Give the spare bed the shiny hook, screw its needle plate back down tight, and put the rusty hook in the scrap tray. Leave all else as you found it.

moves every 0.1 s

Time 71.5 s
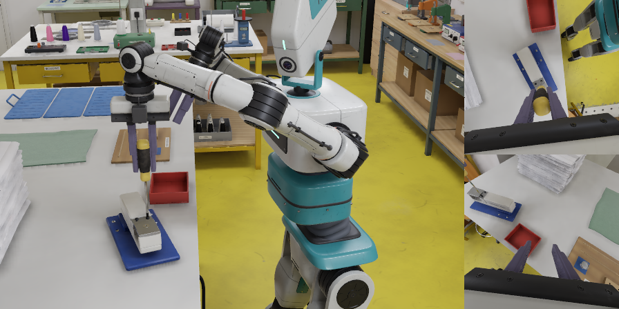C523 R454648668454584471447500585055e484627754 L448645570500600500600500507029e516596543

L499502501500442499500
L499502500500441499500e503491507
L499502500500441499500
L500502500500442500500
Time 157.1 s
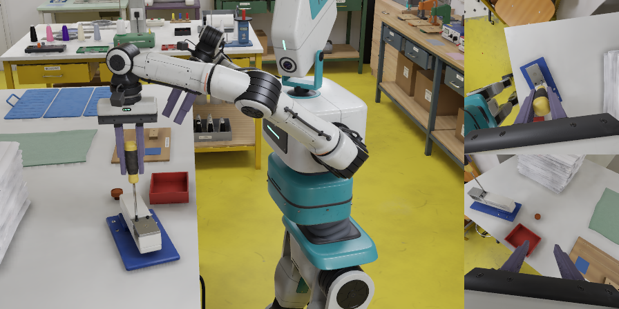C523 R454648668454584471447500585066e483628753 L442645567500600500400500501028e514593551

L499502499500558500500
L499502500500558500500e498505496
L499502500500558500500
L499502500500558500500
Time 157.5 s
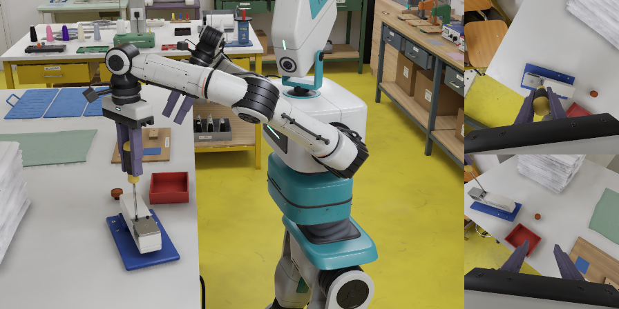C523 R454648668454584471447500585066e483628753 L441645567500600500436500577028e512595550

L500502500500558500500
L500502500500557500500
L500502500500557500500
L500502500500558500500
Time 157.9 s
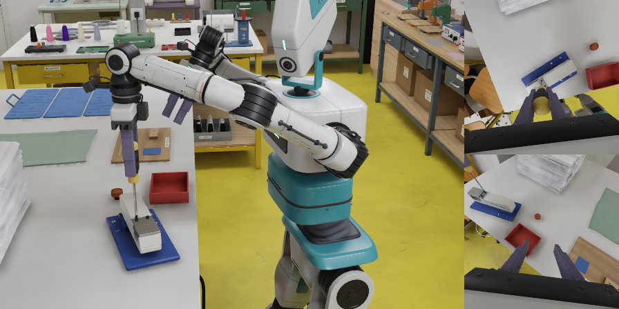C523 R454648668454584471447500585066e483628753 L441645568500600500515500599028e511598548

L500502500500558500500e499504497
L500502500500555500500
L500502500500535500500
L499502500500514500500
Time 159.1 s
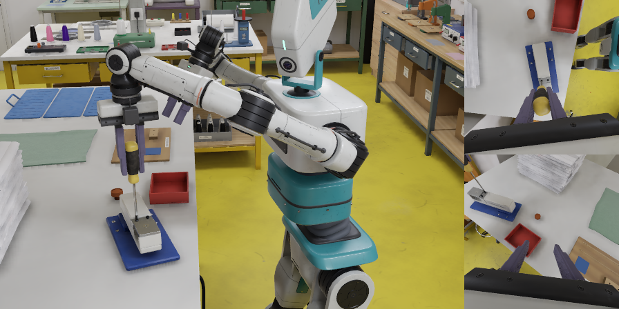C523 R454648668454584471447500585066e483628753 L442645568500600500594500534028e510601546

hold
hold
L500501500500499500500
L500500500500495500500
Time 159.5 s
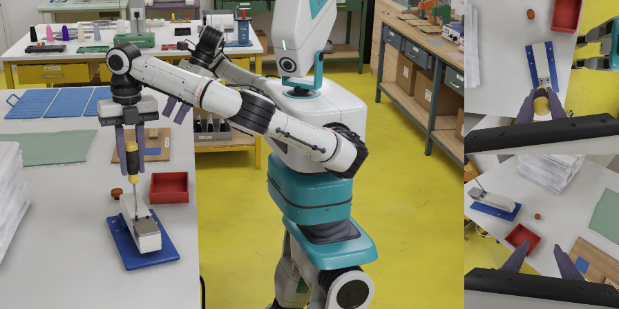C523 R454648668454584471447500585066e483628753 L442645568500600500594500534028e510601546

L500496500500495500500
L500492500500494500500
L500493500500476500500
L500497500500455500500e502493504
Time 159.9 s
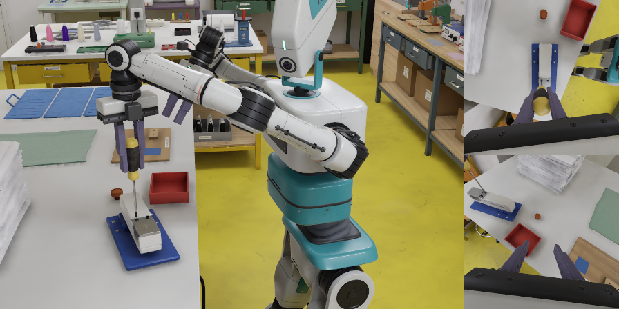C523 R454648668454584471447500585066e483628753 L442643568500600500581500559028e510600548

L500499500500446500500
L499499500501444500500
L499499499501444500500
L500499499500444500500
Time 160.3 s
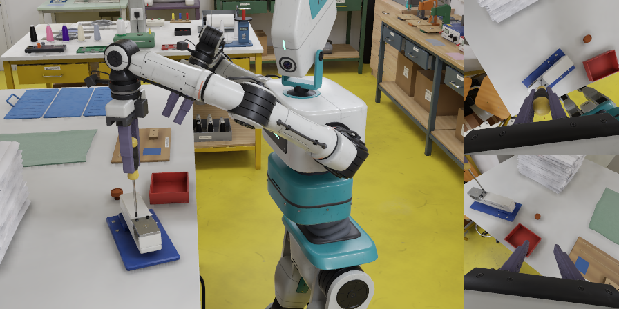C523 R454648668454584471447500585066e483628753 L441642567500600500510500600028e510598549

L500499500500444500500
L500499500500444500500e504492504
L500500499500443500500
L501499500500443500500
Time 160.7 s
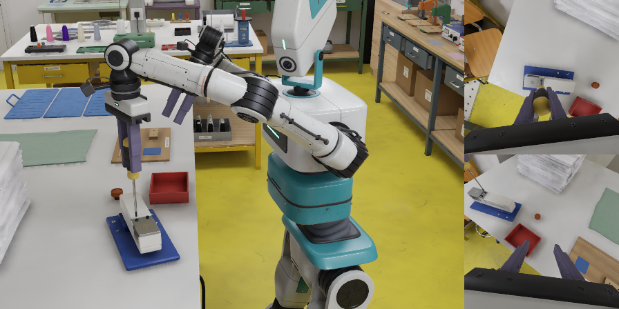C523 R454648668454584471447500585066e483628753 L441642567500600500431500573028e512595550

L500500500500444500500
L500499500500444500500
L500499500500444500500
L501499500500444500500e503493507
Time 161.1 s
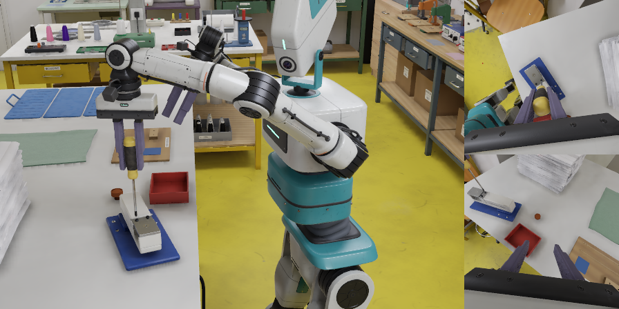C523 R454648668454584471447500585066e483628753 L441642567500600500400500497028e513593552

L501500500500443499500
L503499501501447500500
L512500505500467500500
L521500507
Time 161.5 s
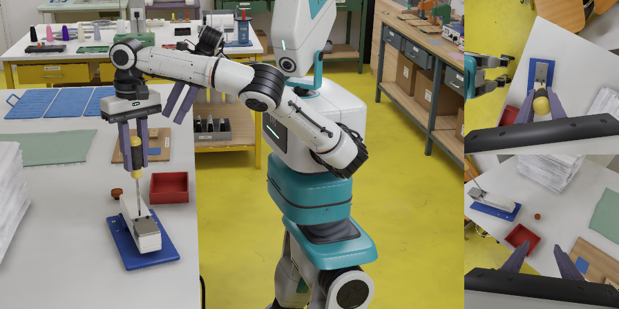C523 R454648668454584471447500585066e483628753 L445642568500600499420500440028e516589553

L517500506
L506502503501500500500
L500505500
L500507500500504499500
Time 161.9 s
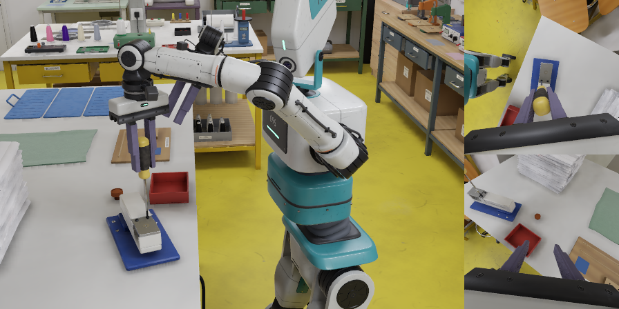C523 R454648668454584471447500585066e483628753 L448644569500600500420500440028e520588550

L500505500500524500500
L500503500500546500500e497506494
L499503500500557499500
L499503500500559499500
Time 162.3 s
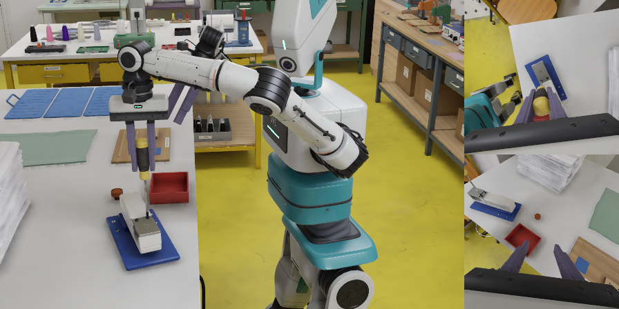C523 R454648668454584471447500585066e483628753 L448644570500600499400500503028e518590548

L500502500500559500500
L500502500501559500500
L500502500500559500500
L500502500500559500500e497507495
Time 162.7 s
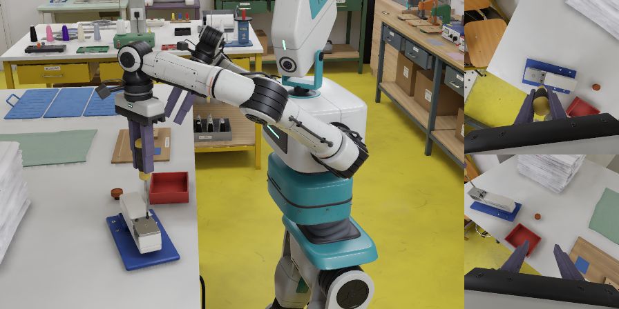C523 R454648668454584471447500585066e483628753 L448644570500600499439500579028e516594545

L500502500500559500500
L500502500500559500500
L500502500500558499500
L500502500500558499500
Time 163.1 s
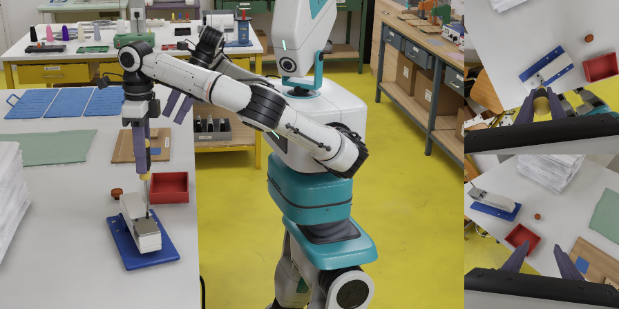C523 R454648668454584471447500585066e483628753 L448644570500600499511501599028e515597543

L500502500500559500500e497506497
L500502500500559500500
L500502500500559500500
L500502499500559499500
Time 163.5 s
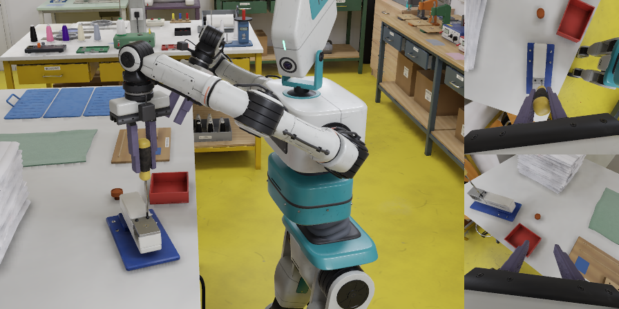C523 R454648668454584471447500585066e483628753 L448644570500600499589501546028e514600542

L500502499500559499500
L500502499500559500500e501499499
L500502500500559500500
L500502500500559500500e499502499
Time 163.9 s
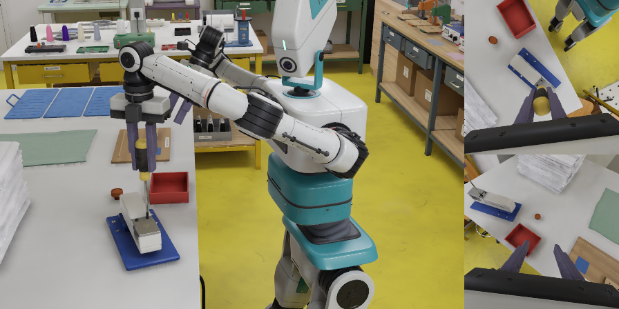C523 R454648668454584471447500585066e483628753 L448644570500600500592500460028e513601541

L500502500500558500500e501499499
L500502500500554500500
L500502500500534500500
L500502500500513499500
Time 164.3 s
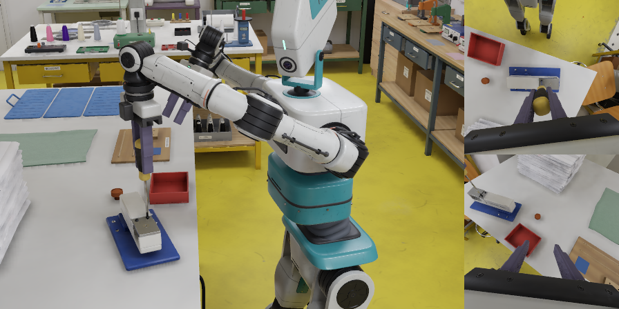C523 R454648668454584471447500585066e483628753 L448644570500600500551500414028e513602541

hold
L500502500
L500501500500499500500
L500498500500495500500
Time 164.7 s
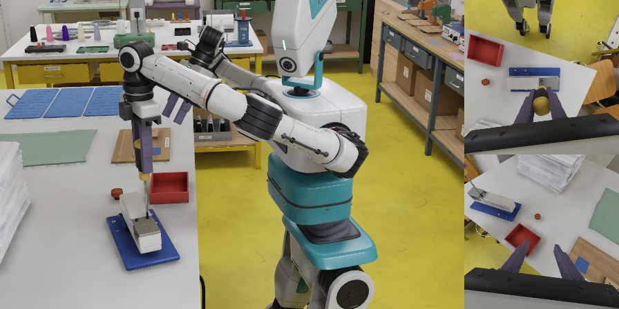C523 R454648668454584471447500585066e483628753 L448644570500600500551500414028e513602541

L500494500500488500500
L500494500500471500500e502492505
L500497501500453500500e504491505
L500499501500444500500
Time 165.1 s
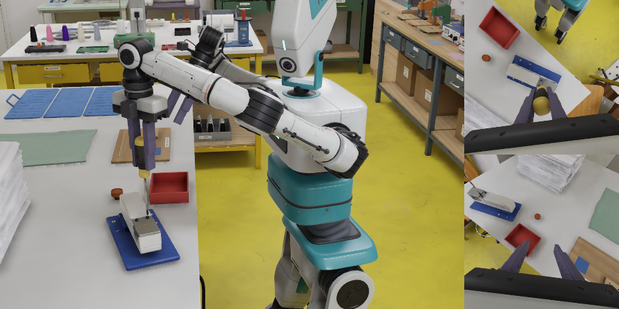C523 R454648668454584471447500585066e483628753 L448643570500600499587500451028e514599543

L499500500501443500500
L499499500501443500500
L500500500500443500500e504491503
L500500500500443500500
